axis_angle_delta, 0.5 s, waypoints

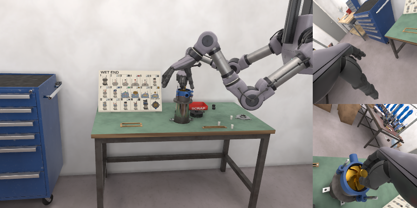R 611 -366 259, 0 -1 -100, 32 95 -1, 18, tips 14 32 123, 22 66 125, 5 64 125, -11 40 64, -27 38 59. L 590 285 413, 0 0 -100, -100 0 0, 96, tips 15 12 123, 26 -105 124, 5 -106 125, -16 -106 122, -40 -102 103. Base. Camera 493 1326 653, 17 -94 -30, -98 -19 4

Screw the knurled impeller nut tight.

right position: 0.0 0.2 0.0; rotation: 0.01 0.00 -1.00 56.2; gripper: 0.2; thumb: 0.6 3.9 -2.1; index: -0.2 -2.2 -0.8; middle: 0.0 -2.2 -1.1; ring: 0.0 0.1 -0.6; little: 0.0 0.0 -0.4
left position: 0.0 0.0 0.0; thumb: 0.0 0.0 0.0; index: 0.0 0.0 0.0; middle: 0.0 0.0 0.0
base: 0.0 0.0 0.0
